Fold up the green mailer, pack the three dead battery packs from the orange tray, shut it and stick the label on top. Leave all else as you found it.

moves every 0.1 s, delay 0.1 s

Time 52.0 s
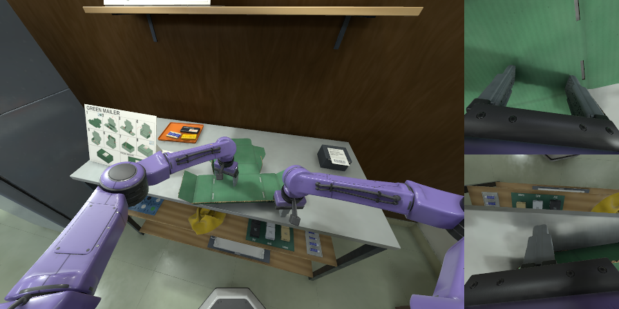C544 R548650320500600500400500499000e617573279 L492654364500600500410500543080e432581309 E500544

R500504520
R500503521
R500502522
R500502523
R500501524
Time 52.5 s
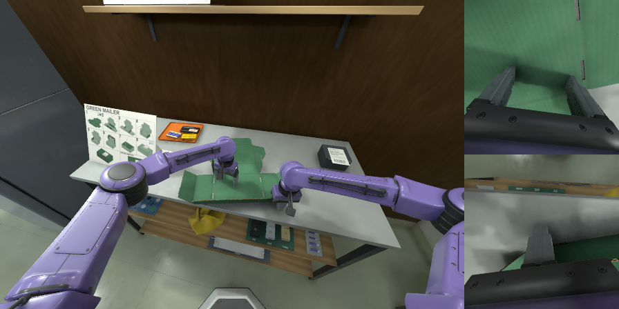C544 R548652329500600500400500499000e614574283 L492654364500600500410500543080e432581309 E500544

R499500525e491504510
R495499527
R490499527
R484500525
R478499521
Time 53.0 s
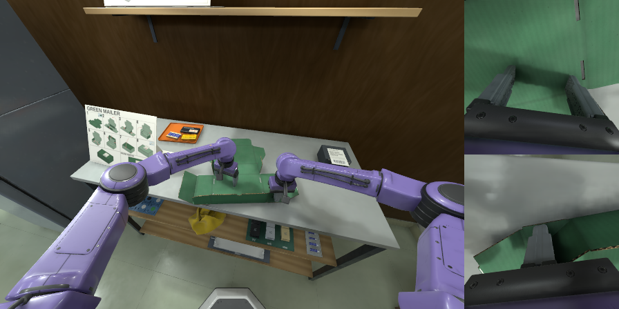C544 R546653341500600500400500499000e607576291 L492655364500600500410500543080e432582309 E500544

R473499516500500502500
R470499511500500504500
R468500503500500506500e488505509
R468500497500500507500e493507504
R471500490500500507500
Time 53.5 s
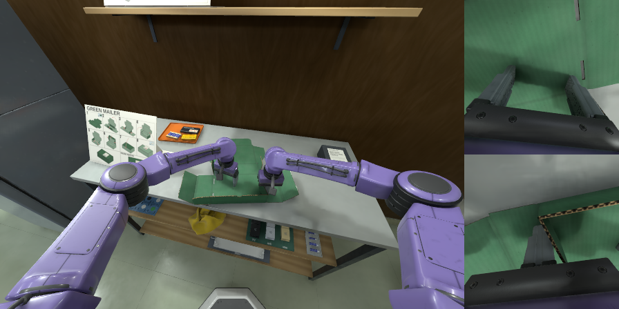C544 R535653347496600500400496499000e600576296 L492655364500600500410500543080e432582309 E500544

R476500485500500507500
R482500483500500506500
R488500485
R493500490500500503500
hold
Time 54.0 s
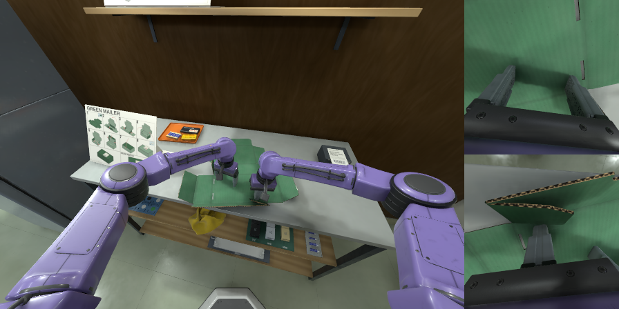C544 R525653341487599500401487499000e600578296 L492655364500600500410500543080e432582309 E500544

hold
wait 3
R500501501
R500502501
hold
hold
